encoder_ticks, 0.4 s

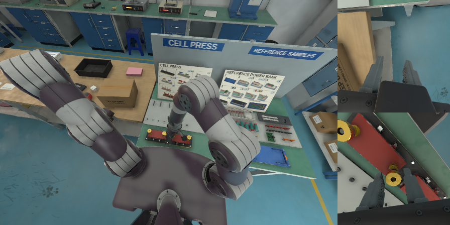R joints -44 27 29 113 -2 9 -11, 284 26 917, 1 0 -100, -83 55 -1, 37. L joints 54 34 -8 138 -146 -19 -11, 269 411 989, 15 -10 -98, -96 23 -17, 39. Torso joints 778. Base. Camera 9 14 1639, 52 9 -85, 16 -99 0
1549,2358,2380,3339,2029,2155,1922,37,2665,2434,1956,3616,385,1834,1928,39,778,0,0,2048

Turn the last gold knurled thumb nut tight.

1555,2357,2383,3338,2066,2154,1273,37,2665,2434,1956,3616,385,1834,1928,39,778,0,0,2048
